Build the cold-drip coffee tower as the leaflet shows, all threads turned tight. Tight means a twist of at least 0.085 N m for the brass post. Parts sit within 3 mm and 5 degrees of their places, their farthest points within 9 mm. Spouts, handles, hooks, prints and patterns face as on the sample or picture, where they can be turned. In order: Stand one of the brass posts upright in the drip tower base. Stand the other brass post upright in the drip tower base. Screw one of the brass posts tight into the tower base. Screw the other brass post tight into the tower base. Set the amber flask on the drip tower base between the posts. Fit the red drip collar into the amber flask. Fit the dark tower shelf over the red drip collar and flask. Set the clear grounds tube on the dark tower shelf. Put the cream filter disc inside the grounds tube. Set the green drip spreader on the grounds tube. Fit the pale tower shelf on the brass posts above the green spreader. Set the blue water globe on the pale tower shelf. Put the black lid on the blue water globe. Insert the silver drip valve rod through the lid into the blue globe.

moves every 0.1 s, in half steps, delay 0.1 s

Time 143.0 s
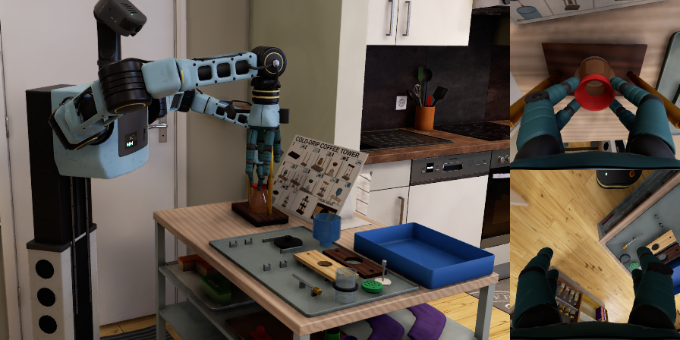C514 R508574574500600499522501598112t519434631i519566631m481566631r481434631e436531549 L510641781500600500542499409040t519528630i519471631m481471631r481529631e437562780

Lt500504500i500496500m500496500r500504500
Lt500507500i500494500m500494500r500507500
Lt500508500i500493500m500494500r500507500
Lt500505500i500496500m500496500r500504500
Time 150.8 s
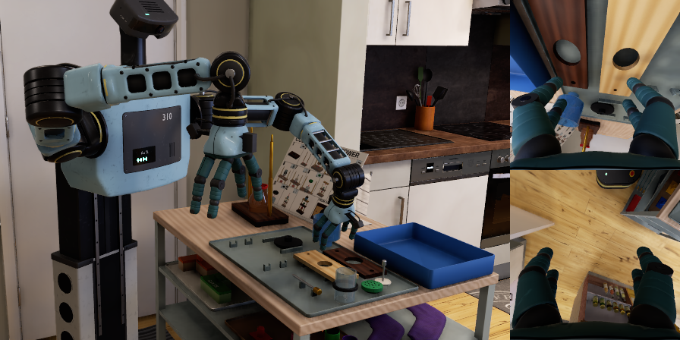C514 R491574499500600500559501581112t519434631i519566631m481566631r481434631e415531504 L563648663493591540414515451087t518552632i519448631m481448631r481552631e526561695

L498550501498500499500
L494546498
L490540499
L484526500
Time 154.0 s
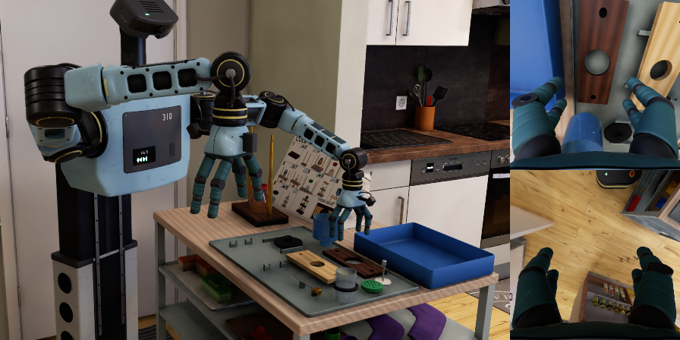C514 R491574499500600500559501581112t519434631i519566631m481566631r481434631e415531504 L576647676501600497419499441087t518552632i519448631m481448631r481552631e513562710

L518458463482412489500
L522466458483406487500
L525474453484404483500
L526488451484404481500
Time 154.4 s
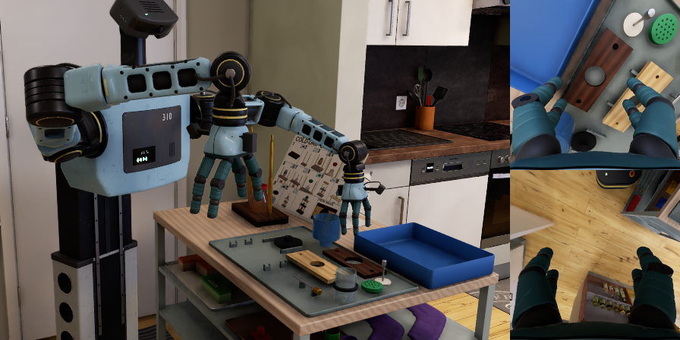C514 R491574499500600500559501581112t519434631i519566631m481566631r481434631e415531504 L580641669511599490457495410087t518552632i519448631m481448631r481552631e512562712

L523502452487406480500
L519516460489406478500
L513530466492406477500
L509536475496412478500e528502472
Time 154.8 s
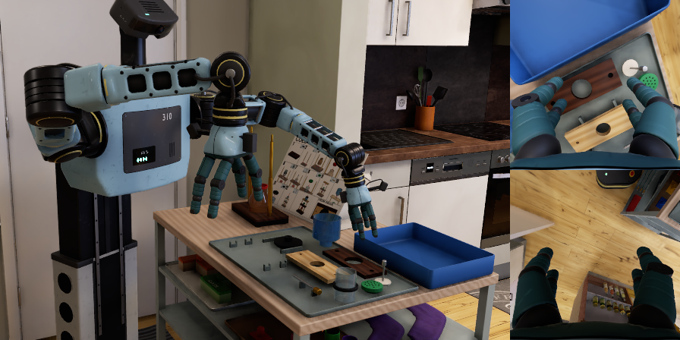C514 R491574499500600500559501581112t519434631i519566631m481566631r481434631e415531504 L585642662527596493509491401087t518552632i519448631m481448631r481552631e513562711

L503540482497422481500e534500468
L501536490498436483500
L500530494499450487500
L497520497500466492500
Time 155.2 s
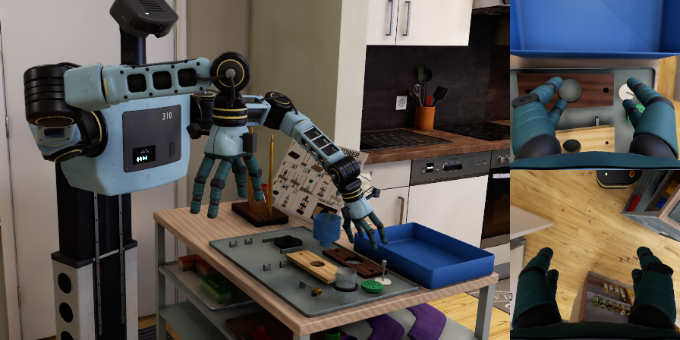C514 R491574499500600500559501581112t519434631i519566631m481566631r481434631e415531504 L586648660537593506549486414087t518552632i519448631m481448631r481552631e518562706

L496510499501480496500
hold
hold
hold
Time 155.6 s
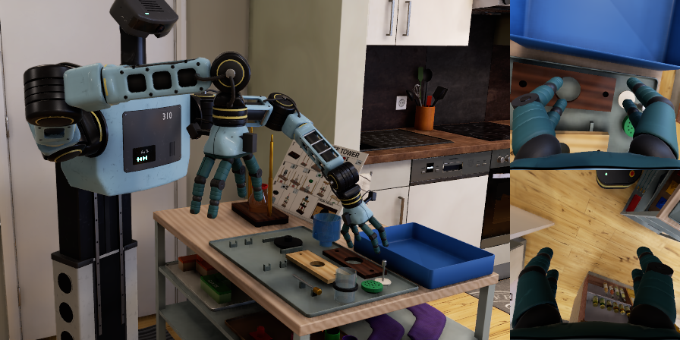C514 R491574499500600500559501581112t519434631i519566631m481566631r481434631e415531504 L586651659539592511559485420087t518552632i519448631m481448631r481552631e520563703

hold
L498518501
L497538503
L497554503
L496554501
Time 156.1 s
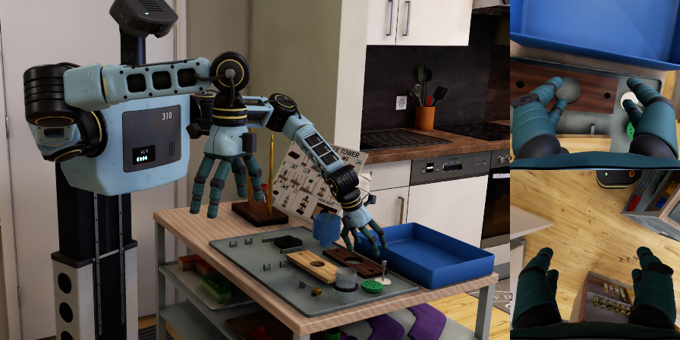C514 R490574499500600500559501581112t519434631i519566631m481566631r481434631e415531504 L586654660538592511559485420087t518552632i519448631m481448631r481552631e520563702

L494546498501500498500
L488536497
L481522493
L478510490
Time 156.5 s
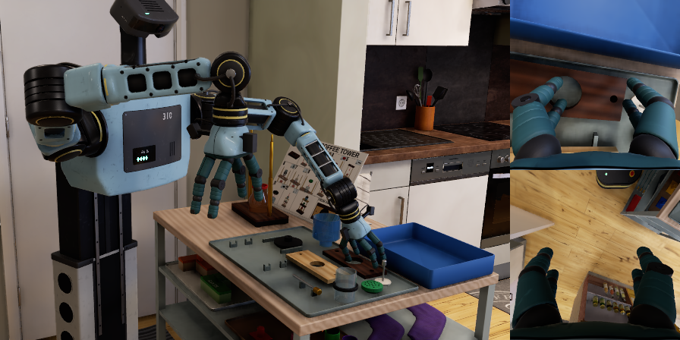C514 R491574499500600500559501581112t519434631i519566631m481566631r481434631e415531504 L586662660539591511559485420087t518552632i519448631m481448631r481552631e523565699

L475502487
L473498486
L475494487
L478488490
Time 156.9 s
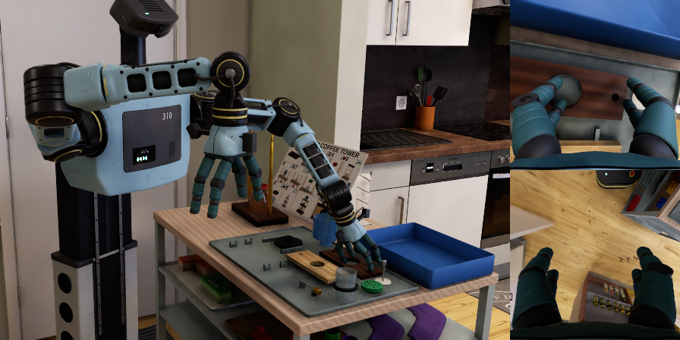C514 R491574499500600500559501581112t519434631i519566631m481566631r481434631e415531504 L582663657539591511558485420087t518552632i519448631m481448631r481552631e523566699

L487472494499498502500
L496456501497490503500
L497456503490468506500
L496464507485442510500e502488501
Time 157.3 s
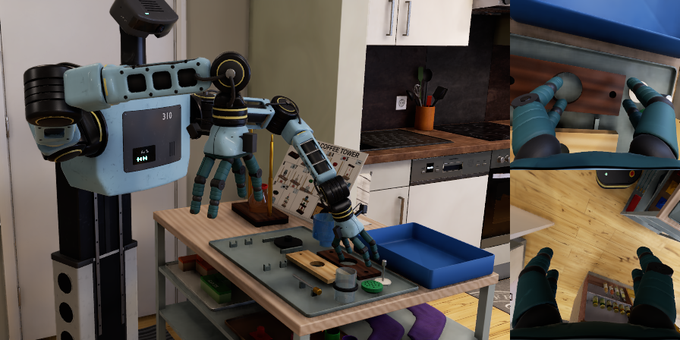C514 R491574499500600500559501581112t519434631i519566631m481566631r481434631e415531504 L580658657538592512561485422087t518552632i519448631m481448631r481552631e521565701

L494476509480422513500e509490490
L495478511477412517500
L493480511474408518500
L491480512474406518500
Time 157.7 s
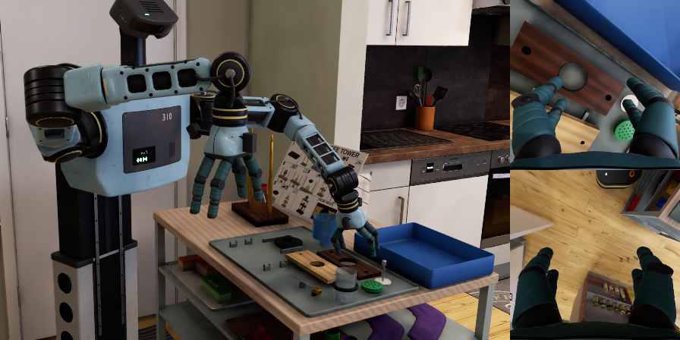C514 R491574499500600500559501581112t519434631i519566631m481566631r481434631e415531504 L579654658525596514589483457087t518552632i519448631m481448631r481552631e522563701

L491482512474406518500
L491482512475408516500
L493484511477416515500
L494484509480428513500
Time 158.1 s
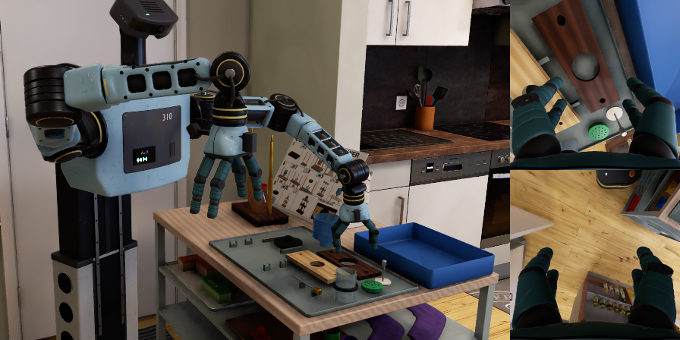C514 R491574499500600500559501581112t519434631i519566631m481566631r481434631e415531504 L578652660509599509599490511087t518552632i519448631m481448631r481552631e521563701

L494488509484442512500
L494490507487456509500
L496494505493474504500
L498496501498488501500
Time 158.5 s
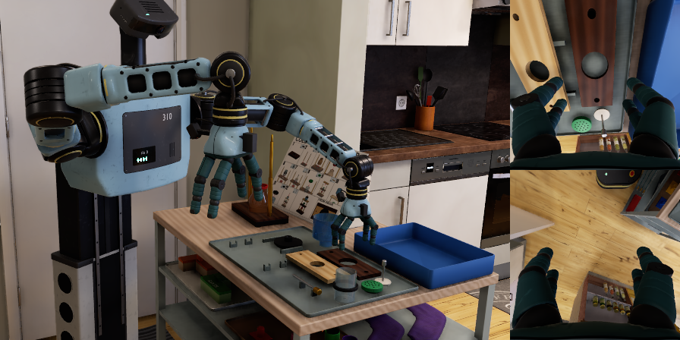C514 R491574499500600500559501581112t519434631i519566631m481566631r481434631e415531504 L577650661501600501590499544087t518552632i519448631m481448631r481552631e520563703

hold
hold
L496498499500500500500
hold
L498510501
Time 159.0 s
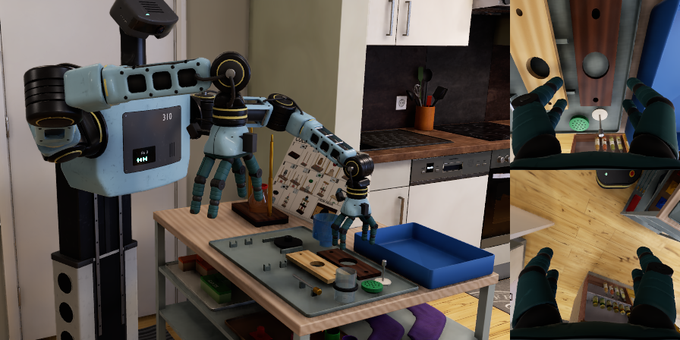C514 R491574499500600500559501581112t519434631i519566631m481566631r481434631e415531504 L577650661500600500589500546087t518552632i519448631m481448631r481552631e520563703

L500532500500498500500
L500556500
L498574499e521514468
L498576501
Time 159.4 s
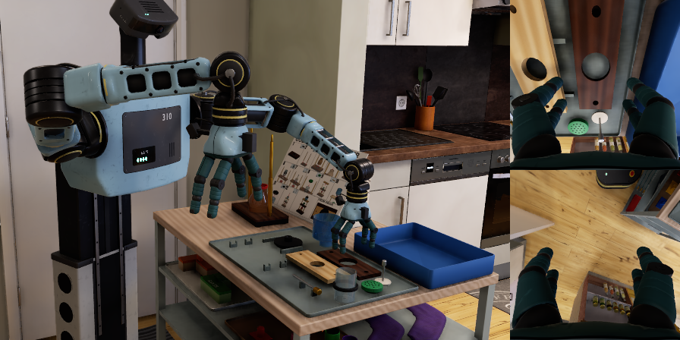C514 R490574499500600500559501581112t519434631i519566631m481566631r481434631e415531504 L577654661500600500588500547087t518552632i519448631m481448631r481552631e521564701

L498566501
L498546501
L498524499
hold
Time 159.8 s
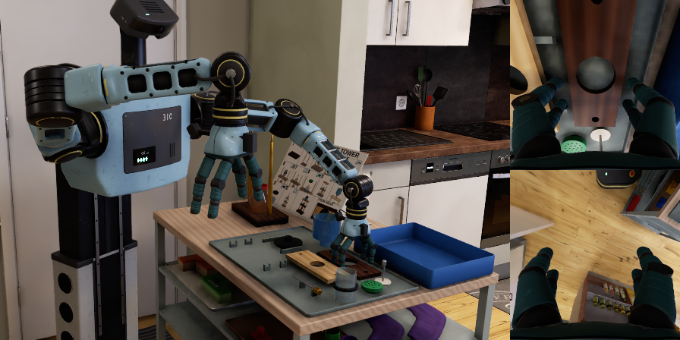C514 R491574499500600500559501581112t519434631i519566631m481566631r481434631e415531504 L577666661500600500588500547087t518552632i519448631m481448631r481552631e524567696

hold
hold
Lt500496500i500506500m500505500r500496500
hold
Li500506500m500505500r500496500
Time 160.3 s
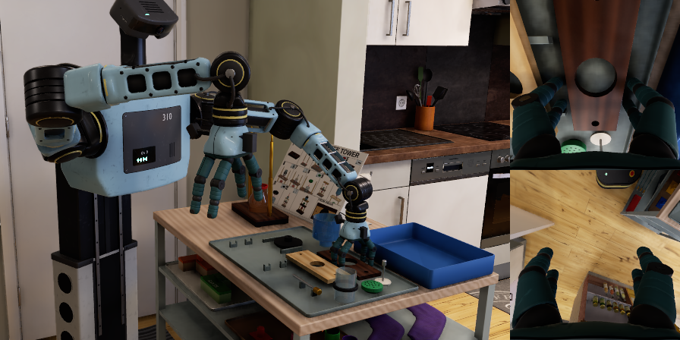C514 R491574499500600500559501581112t519434631i519566631m481566631r481434631e415531504 L577667661500600500588500547086t518551632i519449631m481449631r481551631e525567696

Lt500496500i500506500m500505500r500496500
Li500506500m500505500r500496500
Lt500501500i500501500m500501500r500501500
Lt500496500i500509500m500508500r500492500
Lt500490500i500517500m500516500r500484500
Lt500485500i500523499m500522499r500477499
hold
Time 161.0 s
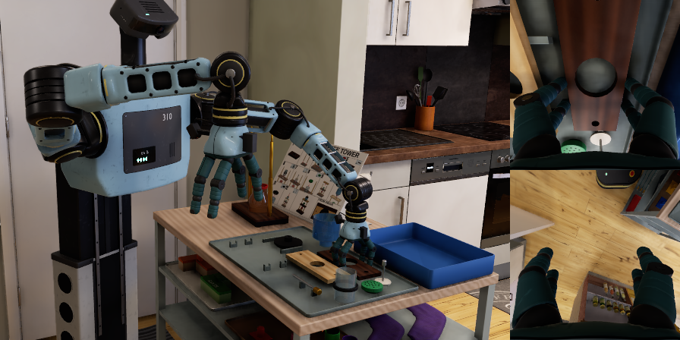C514 R491574499500600500559501581112t519434631i519566631m481566631r481434631e415531504 L577667661500600500588500547075t518547631i519456631m481456631r481547631e525567696

hold
hold
Lr500478499
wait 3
L496494499
L496476499
L494454498
L487432488
L473422476
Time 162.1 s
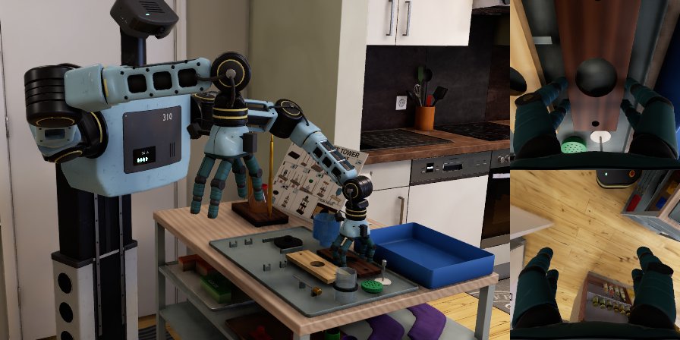C514 R491574499499600500559501581112t519434631i519566631m481566631r481434631e415531504 L577664661500600500588500547074t518547631i519456631m481456631r481547631e524566697

L450418453
L430422436
L418422422
L412422418
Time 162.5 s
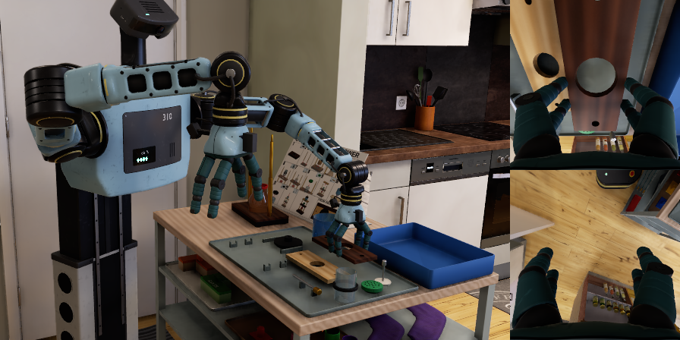C514 R491574499499600500559501581112t519434631i519566631m481566631r481434631e415531504 L571652655501600500588499547074t518547631i519456631m481456631r481547631e520563703

L411422416
L409424415
L416430421
L424436430
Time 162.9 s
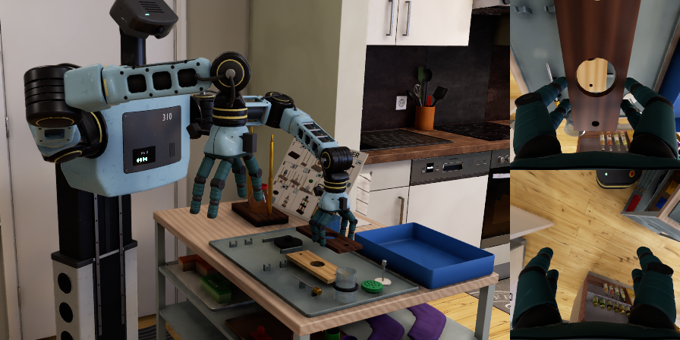C514 R491574499499600500559501581112t519434631i519566631m481566631r481434631e415531504 L557639642501600500588499547074t518547631i519456631m481456631r481547631e519561705

Re502500501 L439448444e515484481
L451460458
L469476475
hold
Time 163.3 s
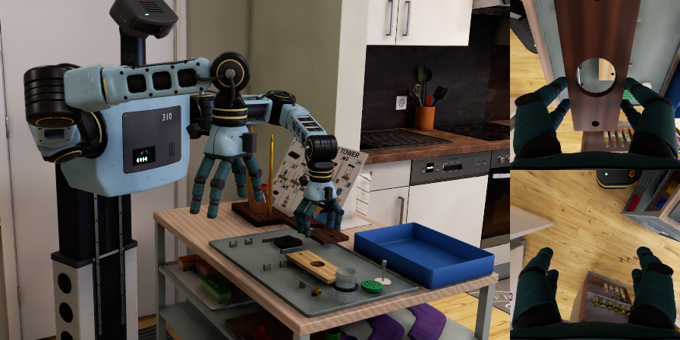C514 R491574499500600500559501581112t519434631i519566631m481566631r481434631e415531504 L546630631501600500588499547074t518547631i519456631m481456631r481547631e521559702

hold
hold
hold
hold
hold
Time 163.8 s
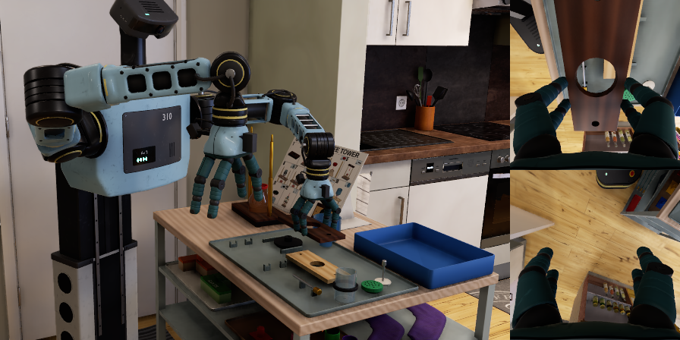C514 R491574499500600500559501581112t519434631i519566631m481566631r481434631e415531504 L544629630500600500588500547074t518547631i519456631m481456631r481547631e521559702

L498500499
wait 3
B500500501
B498500509
B495499524
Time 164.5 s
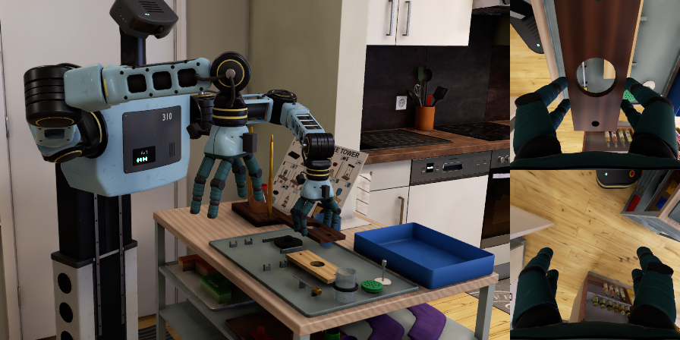C514 R491574499500600500558500581112t519434631i519566631m481566631r481434631e415531504 L544629630500600500588500547074t518547631i519456631m481456631r481547631e521559701

B492498541
B490497556
B488497566
B487497571
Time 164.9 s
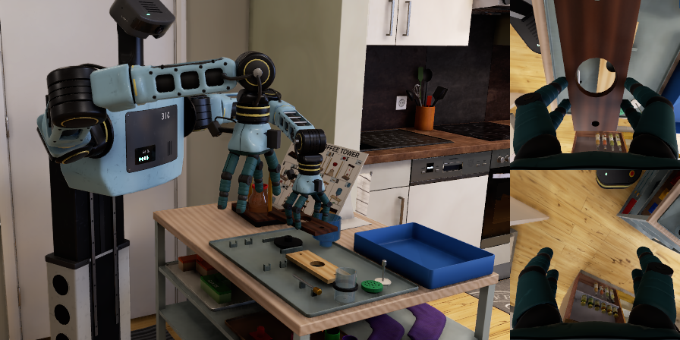C514 R502574510500600500548500588112t519434631i519566631m481566631r481434631e424531505 L539629647500600500581500558074t518547631i519456631m481456631r481547631e510559713

B487497570
B488497564
B490498554
B492499541
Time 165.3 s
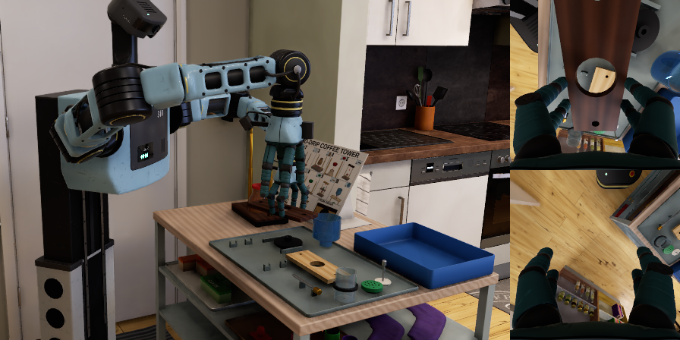C514 R517573531500600499530501595112t519434631i519566631m481566631r481434631e442531511 L527629672500600500569500573074t518547631i519456631m481456631r481547631e485559731

B496499524
B499500512
B501503514
B501506529
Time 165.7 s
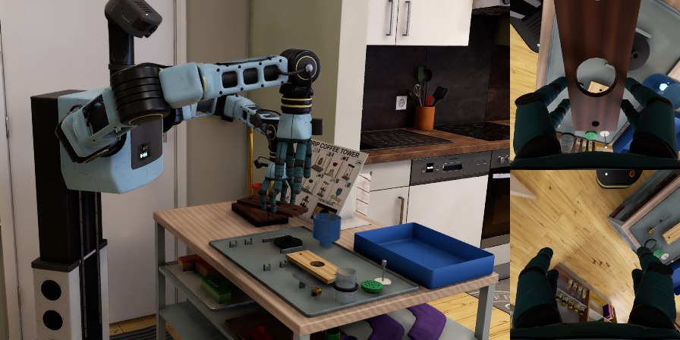C514 R522574539500600499523501597112t519434631i519566631m481566631r481434631e450531514 L522629680500600500564500577074t518547631i519456631m481456631r481547631e474559737

B502509547
B503511560
B503513568
B503514572
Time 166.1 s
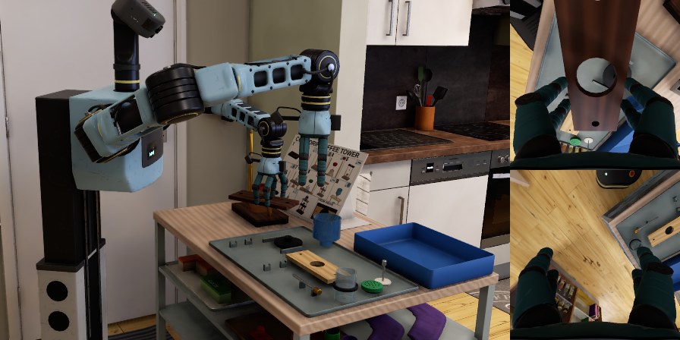C514 R535574559500600500509500600112t519434631i519566631m481566631r481434631e464531523 L515629699500600500552500585074t518547631i519456631m481456631r481547631e462559747

L498498499 B502514570
B502512563
B502510552
B502507537
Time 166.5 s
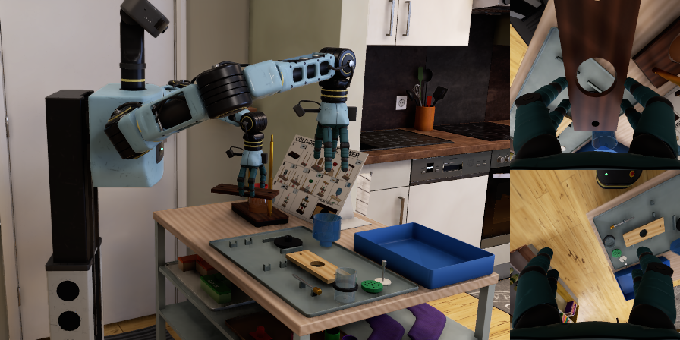C514 R547574590500600499490501600112t519434631i519566631m481566631r481434631e485531541 L501629724500600500535500594074t518547631i519456631m481456631r481547631e438559761

B501504520
hold
hold
hold
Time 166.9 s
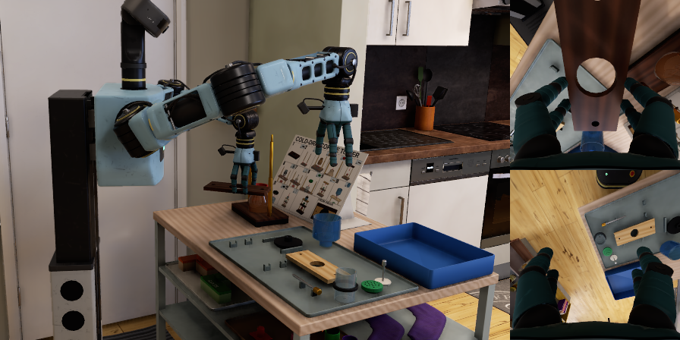C514 R550574599500600499485501599112t519434631i519566631m481566631r481434631e492531549 L496629730500600500530500595074t518547631i519456631m481456631r481547631e429559765

hold
hold
hold
hold
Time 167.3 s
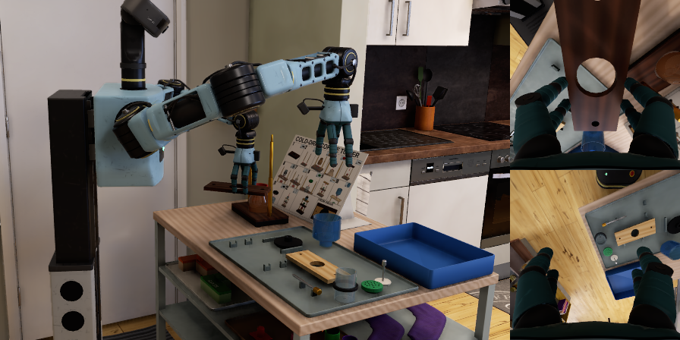C514 R549574598500600499485501599112t519434631i519566631m481566631r481434631e492531549 L496629730500600500530500595074t518547631i519456631m481456631r481547631e430559764

hold
L498494499
L496476505500506500500
L496450514500514500500
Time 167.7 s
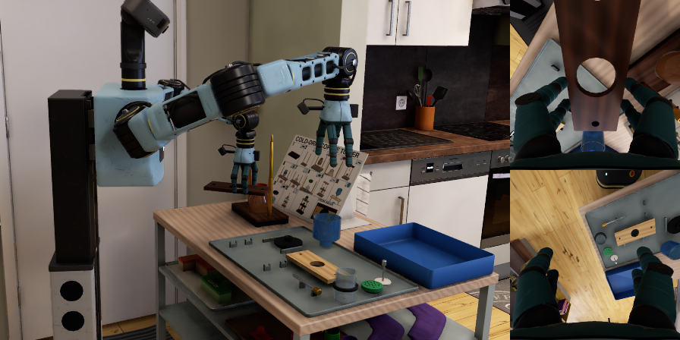C514 R549574598500600499485500599112t519434631i519566631m481566631r481434631e492531549 L496629730500600500530500595074t518547631i519456631m481456631r481547631e430559765

L498416524500526500500
L495390532500534500500
L496372538500538500500
L497364543500542500500
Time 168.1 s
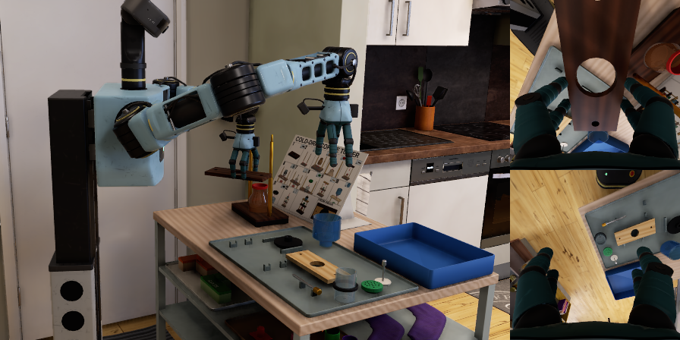C514 R549574599500600499485501599112t519434631i519566631m481566631r481434631e492531549 L496615734500600500543500590074t518547631i519456631m481456631r481547631e426557765

L497364551502544501500
L495370563502546501500
L493386581501548502500
L492404599499550502500
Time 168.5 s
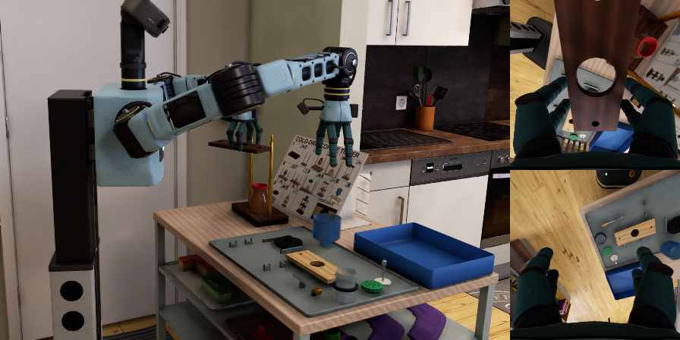C514 R549574598500600499485500599112t519434631i519566631m481566631r481434631e492531549 L496593743501600500564499577074t518547631i519456631m481456631r481547631e424555765

L491430616500548500500
L491452626502546501500
L491474624502540501500
L492488612502536501500
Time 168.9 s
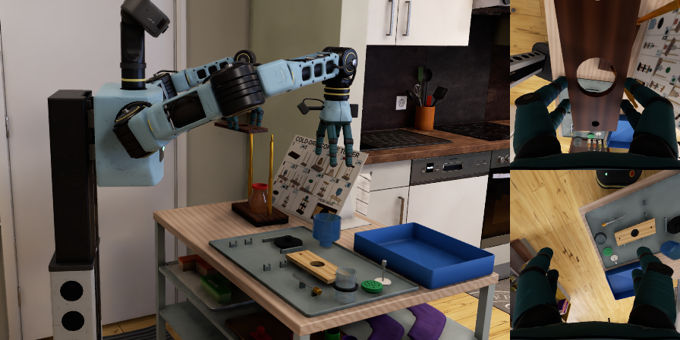C514 R549574599500600499485501599112t519434631i519566631m481566631r481434631e492531549 L495582762500600499583500556074t518547631i519456631m481456631r481547631e423554765

L494496590502528501500
L495498565504520499500
L496498538
hold
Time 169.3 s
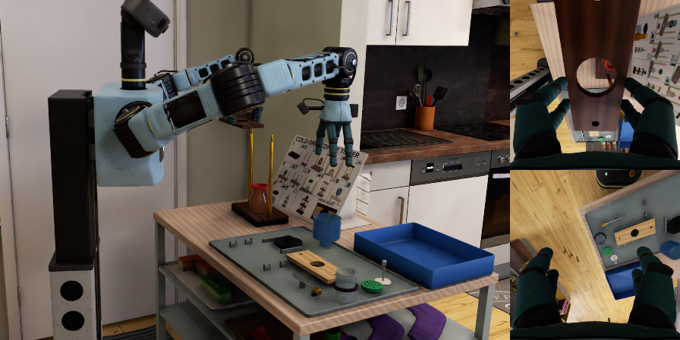C514 R549574599500600499485501599112t519434631i519566631m481566631r481434631e492531549 L494581777500600499591500542074t518547631i519456631m481456631r481547631e423554765

L497498503502502501500
hold
hold
hold
L522498494e524486496
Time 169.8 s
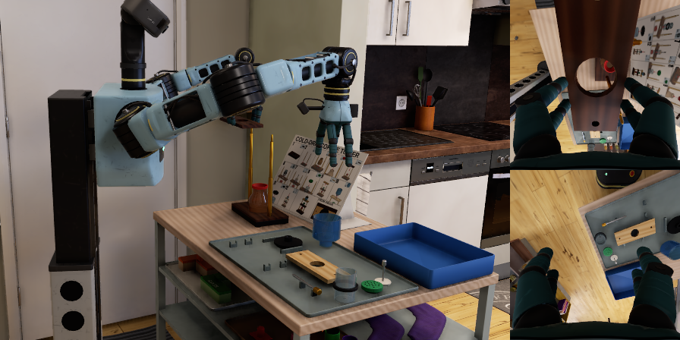C514 R549574599500600499485501599112t519434631i519566631m481566631r481434631e492531549 L494582778500600500591500541074t518547631i519456631m481456631r481547631e423554765

L548500490e543478493
L575500485502498499500
L587502484
L579504484
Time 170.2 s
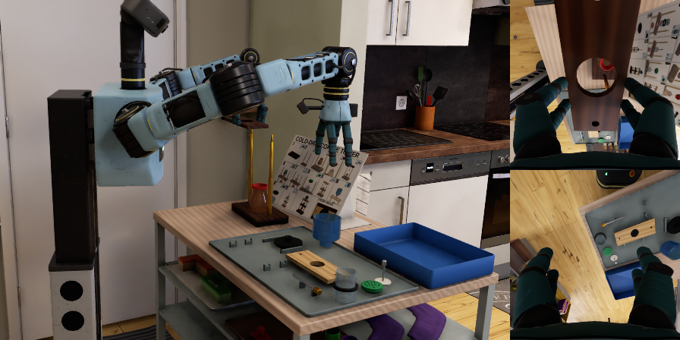C514 R549573599500600499485501599112t519434631i519566631m481566631r481434631e492531549 L500582778500600500591500541074t518547631i519456631m481456631r481547631e429551764

L564508486
L536512491
L516516494
L502518499
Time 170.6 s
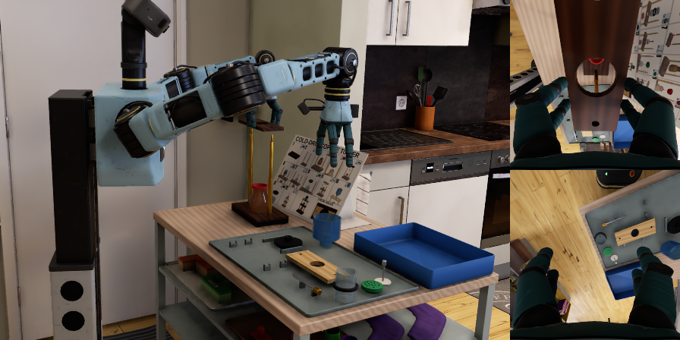C514 R550574599500600499485501599112t519434631i519566631m481566631r481434631e492531549 L512583776500600501591500542074t518547631i519456631m481456631r481547631e439549762

L499520498
L497528497
L499534498
L499536498
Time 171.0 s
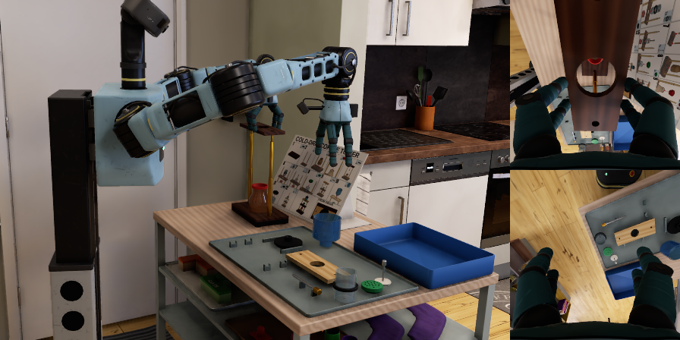C514 R549574599500600499485501599112t519434631i519566631m481566631r481434631e492531549 L512587776500600501591500542074t518547631i519456631m481456631r481547631e439550762

L497534497
L497538497
L497550497
L499566498
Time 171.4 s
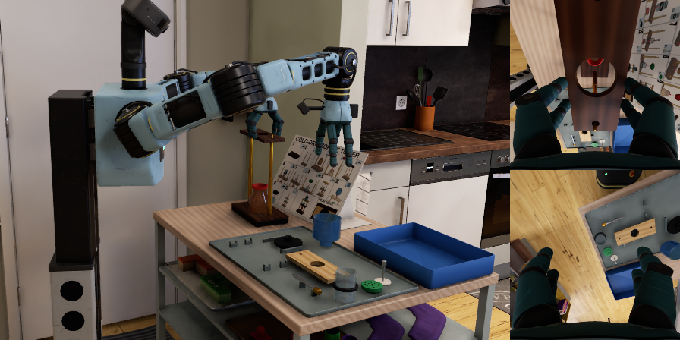C514 R549574599500600499485501599112t519434631i519566631m481566631r481434631e492531549 L513594776500600501591500542074t518547631i519456631m481456631r481547631e438552762

L499578498
L497586497
L496590499
L496590499
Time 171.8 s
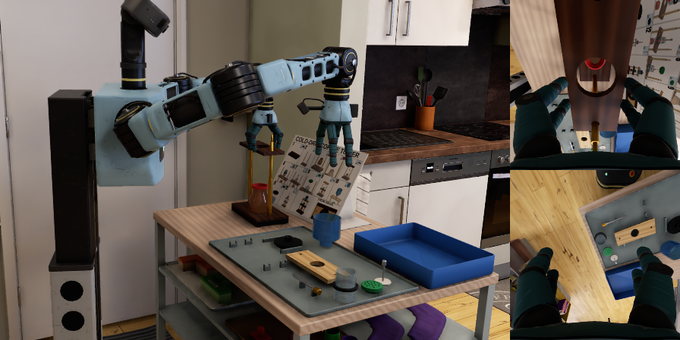C514 R549574599500600499485501599112t519434631i519566631m481566631r481434631e492531549 L513606776500600501591500542074t518547631i519456631m481456631r481547631e437555763

L497586497
L497574497
Re503500505 L497558497e511506497
L499534498
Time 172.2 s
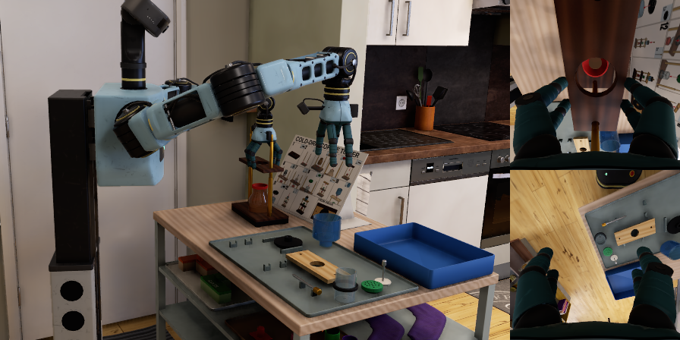C514 R549574599500600499485501599112t519434631i519566631m481566631r481434631e492531549 L513621776500600501591500542074t518547631i519456631m481456631r481547631e437558763

L499514498
hold
hold
hold
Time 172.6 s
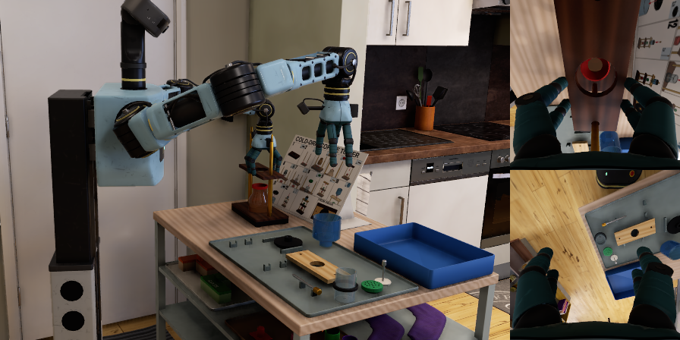C514 R549574599500600499485501599112t519434631i519566631m481566631r481434631e492531549 L513625776500600501591500542074t518547631i519456631m481456631r481547631e437558763

hold
Lt500493500i500511500m500510500r500489500
Lt500501500i500501500m500501500r500501500
Lt500502500i500498500m500498500r500502500
Lt500504500i500496500m500496500r500504500
Lt500504500i500496500m500496500r500504500
hold
Lt500501500i500496500m500496500r500501500
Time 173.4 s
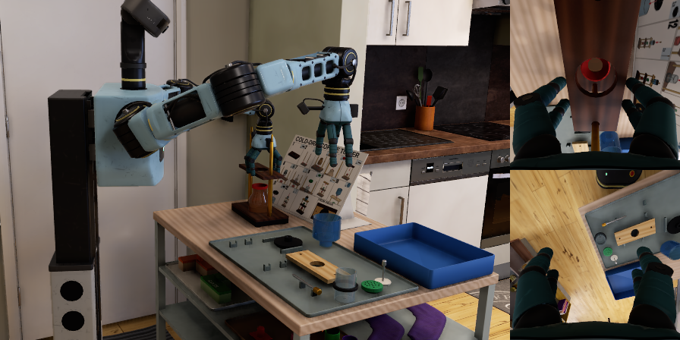C514 R549574599500600499485501599112t519434631i519566631m481566631r481434631e492531549 L512626776500600501591500542082t518551631i519452631m481452631r481551631e437558763

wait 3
Li500499500
L499496498
L499484498
L499462498
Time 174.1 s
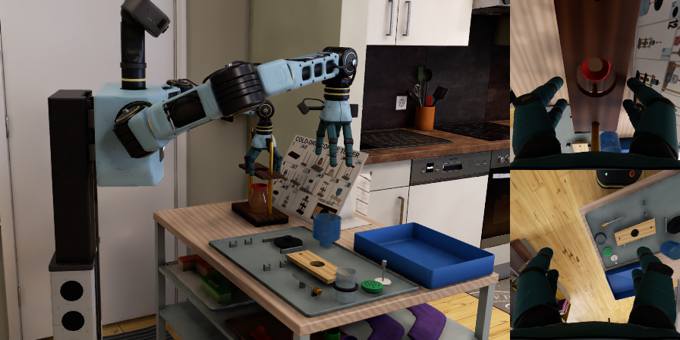C514 R549574599500600499485501599112t519434631i519566631m481566631r481434631e492531549 L513625776500600501591499542087t518552631i519448631m481449631r481552631e437558763

L489446495
L473444486
L447454475
L415474460
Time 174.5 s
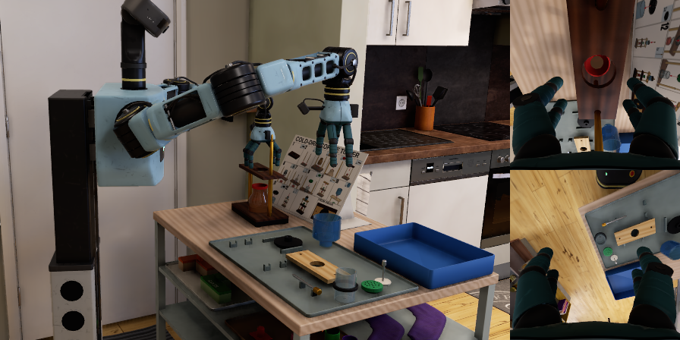C514 R550574599500600499485501599112t519434631i519566631m481566631r481434631e492531549 L510618775500600501591499542087t518552631i519448631m481449631r481552631e435557763

L395488444
L385500429
L394508409
L414514388
